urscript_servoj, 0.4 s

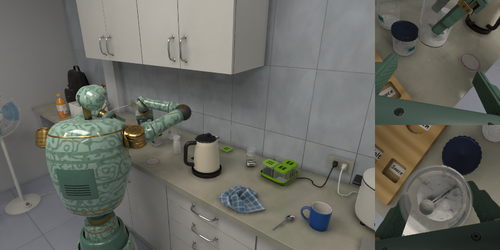R joints 117 54 -91 125 -129 99 33, 493 -201 196, 46 6 -89, 15 -99 1, 78. L joints 76 30 -55 105 -96 68 -43, 480 -33 215, -2 -90 -44, -100 -1 7, 107. Torso joints 279. Base. Camera -1088 -578 818, 93 5 -37, 5 -100 -3
servoj([2.0507, 0.9425, -1.5925, 2.1839, -2.2580, 1.7276, 0.5766]) # right
rq_move(75) # right
servoj([1.3282, 0.5294, -0.9580, 1.8340, -1.6788, 1.1918, -0.7446]) # left
rq_move(7) # left
set_torso([0.279])
set_base([0.000, 0.000, 0.0000])

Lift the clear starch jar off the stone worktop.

servoj([2.0222, 0.8497, -1.5471, 2.2040, -2.2062, 1.6715, 0.5266]) # right
rq_move(98) # right
servoj([1.3351, 0.3830, -0.9718, 1.6227, -1.5570, 1.2502, -1.0854]) # left
